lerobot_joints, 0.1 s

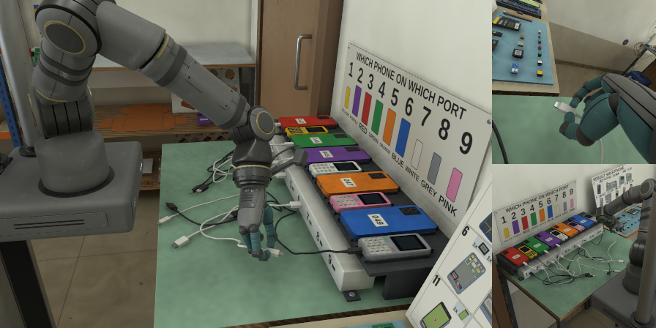R joints 68 40 53 113 93 -70 -16, 414 -277 67, 31 -21 -93, -56 -83 0, 2, tips 15 28 90, 17 48 92, 6 38 52. Torso joints 565. Base. Camera 297 -776 502, 14 88 -46, 99 -15 1
{"j1.pos": 67.9, "j2.pos": 40.5, "j3.pos": 53.1, "j4.pos": 113.1, "j5.pos": 93.3, "j6.pos": -70.3, "j7.pos": -16.0, "grip.pos": 3, "thumb_x.pos": 14.9, "thumb_y.pos": 27.6, "thumb_z.pos": 90.4, "index_x.pos": 17.2, "index_y.pos": 47.5, "index_z.pos": 91.9, "middle_x.pos": 5.6, "middle_y.pos": 37.7, "middle_z.pos": 52.4, "t1.pos": 564.7, "forward.pos": 0.0, "left.pos": 0.0, "turn_left.pos": 0.0}

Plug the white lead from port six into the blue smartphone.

{"j1.pos": 70.6, "j2.pos": 37.8, "j3.pos": 55.9, "j4.pos": 118.2, "j5.pos": 88.3, "j6.pos": -63.8, "j7.pos": -20.7, "grip.pos": 0, "thumb_x.pos": 15.9, "thumb_y.pos": 33.5, "thumb_z.pos": 87.6, "index_x.pos": 17.0, "index_y.pos": 41.6, "index_z.pos": 88.0, "middle_x.pos": 5.6, "middle_y.pos": 37.7, "middle_z.pos": 52.3, "t1.pos": 564.6, "forward.pos": 0.2, "left.pos": 0.0, "turn_left.pos": 0.0}
